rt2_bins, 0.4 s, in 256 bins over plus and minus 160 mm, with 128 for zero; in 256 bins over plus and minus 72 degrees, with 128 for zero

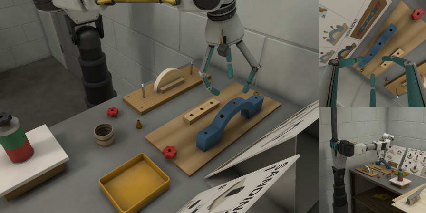R 672 177 144, 2 28 -96, -95 -29 -10, 65, tips 0 -39 200, 34 20 199, -34 19 199. Camera 1062 -261 517, -69 39 -62, 52 85 -4

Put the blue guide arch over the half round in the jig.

0 135 129 128 126 135 120 159 128 128 128 128 128 128 128 128 128
